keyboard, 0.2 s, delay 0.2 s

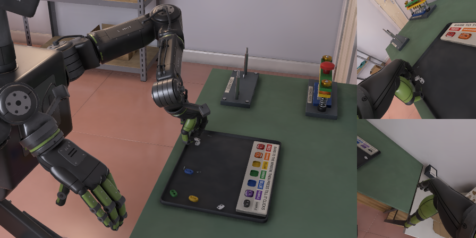R -153 577 657, 0 100 0, 94 0 -33, 96, tips 15 -12 123, 21 106 124, 4 106 125, -13 107 122, -28 104 102. L 48 774 1171, 1 100 2, -58 2 -81, 12, tips 18 -28 107, 17 -66 108, 6 -43 74, -10 -40 66, -21 -39 59. Base. Camera 789, 0 52 86, 100 0 0

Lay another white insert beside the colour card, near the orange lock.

L> d7 f5 s4 i1 x1
